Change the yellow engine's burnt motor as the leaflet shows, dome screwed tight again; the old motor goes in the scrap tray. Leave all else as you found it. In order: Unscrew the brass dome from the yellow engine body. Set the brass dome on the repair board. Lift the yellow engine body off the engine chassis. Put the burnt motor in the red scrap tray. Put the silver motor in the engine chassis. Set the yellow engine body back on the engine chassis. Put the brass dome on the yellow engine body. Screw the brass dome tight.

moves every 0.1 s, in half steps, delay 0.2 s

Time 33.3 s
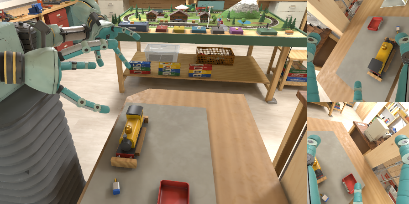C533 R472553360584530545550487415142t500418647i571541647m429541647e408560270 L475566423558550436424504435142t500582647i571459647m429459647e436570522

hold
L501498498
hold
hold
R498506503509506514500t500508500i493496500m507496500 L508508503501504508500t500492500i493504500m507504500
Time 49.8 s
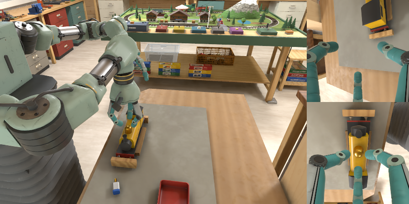C533 R480610390500600500422500562034t500475647i521512646m479513646e448563328 L488600446541572444409535477083t500550647i543475647m458476647e421573532

R496530499
R496540499
R496538499
R497526498
hold
hold
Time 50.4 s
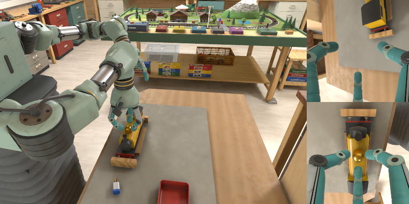C533 R479616391500600500422500562034t500475647i521512646m479513646e448567328 L488600446541572444409535477083t500550647i543475647m458476647e421573532

hold
hold
Rt500505500i497498500m503498500e499512504
R498498499500498500500
R498498499502496501500t500505500i496498500m503498500
R498498499500490500500t500505500i496498500m503498500
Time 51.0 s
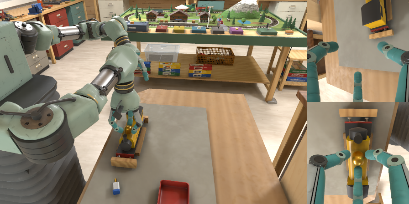C533 R479618390500600500422500562032t500476647i521512646m479513646e448568328 L488600446541572444409535477083t500550647i543475647m458476647e421573532

R498496499500468500500t500505500i496498500m503498500
R497496498500438500500t500501500i499499500m503498500
R497496498501404498500t500499499i501500500m504498500
R496498499500380500500t500502499i499499499m501500500
R497496498500364500500t500508497i492495497m506497497
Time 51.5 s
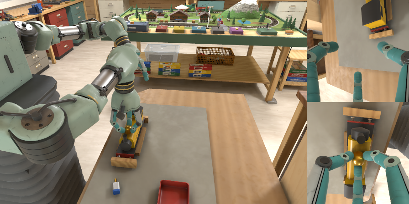C533 R479618390500600500413500550022t500482647i517510647m483510646e448568328 L488600446541572444409535477083t500550647i543475647m458476647e421573532

R497498498500358500500t500513495i486492493m512494493
R498496499502354501500t500515494i483490491m516491491
R496496499502352501500i485490492e502474501
R496496499500352500500t500513494
R497498498500352500500
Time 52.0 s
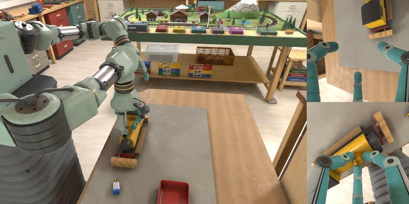C533 R479618390500600500407500464019t500484646i515510646m484509646e448561327 L488600446541572444409535477083t500550647i543475647m458476647e421573532

R497498498500354500500m516492491
R497498498500354500500
R497498498502354501500
R497498498502352501500
R497498498500352500500
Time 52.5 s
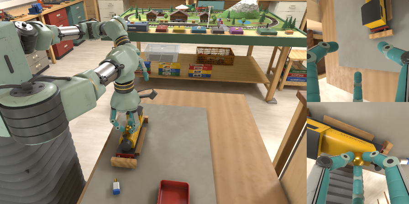C533 R479618391500600499480500402018t500484647i514510646m484509646e448555327 L488600446541572444409535477083t500550647i543475647m458476647e421573532

R498498496500352500500e500480507
R498498496500352500500
R500498497500352500500i486489491
R500498497500354500500
R500498497500354500500
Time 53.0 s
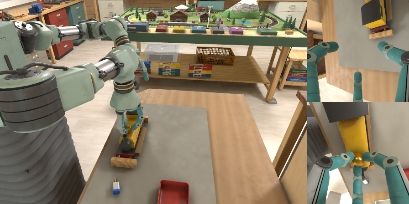C533 R479618391500600500573500431018t500484647i515510646m484509646e448549328 L487600446541572444409535477083t500550647i543475647m458476647e421573532

R500498497500354500500
R500498497500360500500
R498498499500396500500
hold
R498498499
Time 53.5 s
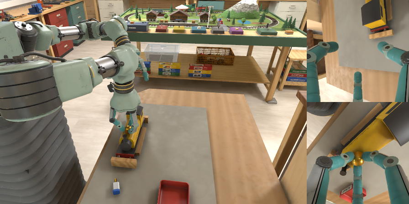C533 R479618390500600500597500523018t500483647i515509646m484508646e447544329 L488600446541572444409535477083t500550647i543475647m458476647e421573532

Ri487490492m516493491
hold
hold
R498494499501504498500t500507497i493495496m508496496
R498490499501516498500t500499500i499500500m500499500
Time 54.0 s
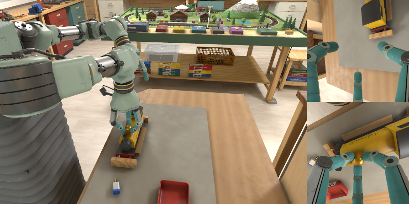C533 R479618390500600500588500548018t500483647i515509646m485509646e447543329 L488600446541572444409535477083t500550647i543475647m458476647e421573532

R498486499500556500500t500499500i501501500m498501500e501510498
R498484499500600500500t500498500i502502500m497501500
R498488499500636500500t500497500i503502500m496502500
R498492499500652500500t500497499m497501500
R497496498500658500500t500496499m499501500
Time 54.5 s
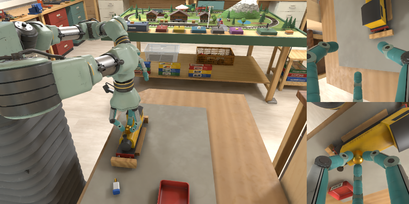C533 R479616390500600500597500526023t500481647i517510646m483510646e447544329 L488600446541572444409535477083t500550647i543475647m458476647e421573532

R497496498500660500500i501501500
R497498498500662500500t500499500i501501500m499501501e504532498
R497498498501662498500
R497498498501662498500i501500500
R497498498500660500500
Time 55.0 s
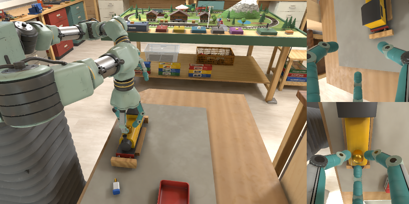C533 R479616390499600500577500436029t500476646i519511646m481511646e448547328 L488600446541572444409535477083t500550647i543475647m458476647e421573532

R497496500500660500500
R497498500500660500500e504534505
R497496500500660500500
R497498498500660500500
R497498498500660500500e502540504 Le505502496
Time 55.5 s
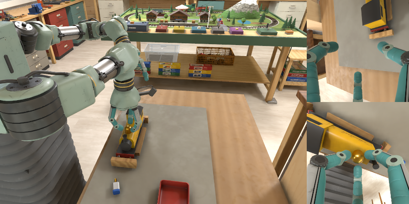C533 R479616390500600500468500405031t500477646i520512646m480512647e448553327 L488600446541572444409535477083t500550647i543475647m458476647e421573532

R497498498500660500500
R498498499500660500500
R498498499500660500500
R498498499500662500500e500544510
R497498498500662500500
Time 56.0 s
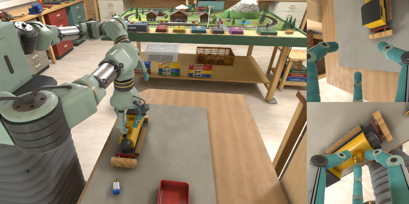C533 R479616390500600500401500485031t500477646i520512646m480512647e448561327 L488600446541572444409535477083t500550647i543475647m458476647e421573532

R497498498500660500500
R497498498500660500500
R496498499499660502500
R496498499499660502500
R498500499500658500500
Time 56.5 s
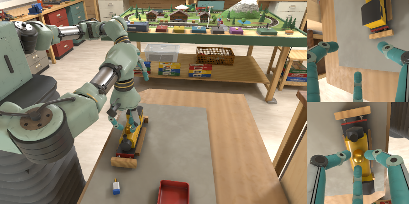C533 R479616390500600500442500581031t500477646i520512646m480512647e448569328 L488600446541572444409535477083t500550647i543475647m458476647e421573532

R498502499500652500500e499524512
R498506499500622500500e499510504
R497510498500586500500
R497508498500548500500
hold
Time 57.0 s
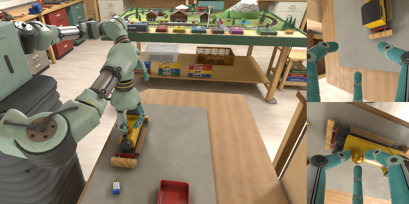C533 R479616390500600500541500591031t500477646i520512646m480512647e447575330 L488600446541572444409535477083t500550647i543475647m458476647e421573532

hold
hold
hold
Rt500503500i497498500m503498500e502492501
R498498499500498500500t500505500i496498500m505497500
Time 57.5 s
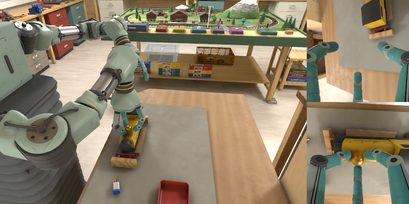C533 R479618390500600500559500580031t500477646i520512646m480512647e447575330 L488600446541572444409535477083t500550647i543475647m458476647e421573532

R498498499500496500500i496498500e502480497
R497498498500490500500t500505500i496498500m505497500
R498496499501468498500t500499500i496497500m503499500
R498498499500438500500t500503499i497498499m504498498
R498498499500402500500t500508496i491494495m510494494
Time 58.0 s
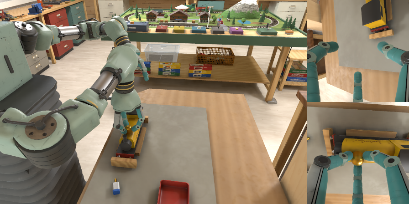C533 R479618390500600500558500582022t500481647i517510647m484509647e448573329 L488600446541572444409535477083t500550647i543475647m458476647e421573532

R497498498500374500500t500513494i487492491m515492491
R497496498500356500500t500510496i490493494m511494494
R497496498501348498500t500509496
R497496498500344500500t500510496i489492494m512493494
R497496498500344500500t500511495i487491493m514492493
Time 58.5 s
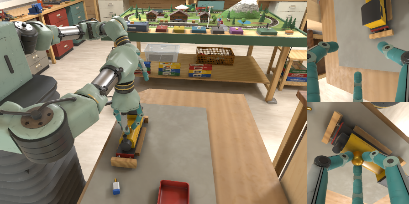C533 R479618391500600500497500600019t500482646i515509646m485508646e448567328 L488600446541572444409535477083t500550647i543475647m458476647e421573532

R498496499500344500500t500512494i486490491m516491491e502468504
R498496499502344501500
R500496497502344501500
R500496497500344500500
R498496499501344498500
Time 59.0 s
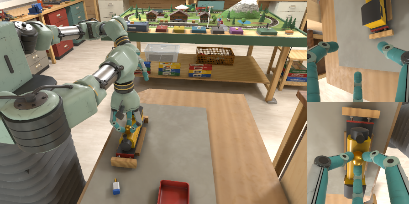C533 R479618391500600500411500546019t500482646i515509646m485508646e448560327 L488600446541572444409535477083t500550647i543475647m458476647e421573532

R498496499501344498500
R498496499500342500500
R498496499500342500500
R498496499500342500500
R498496499500344500500e498480503
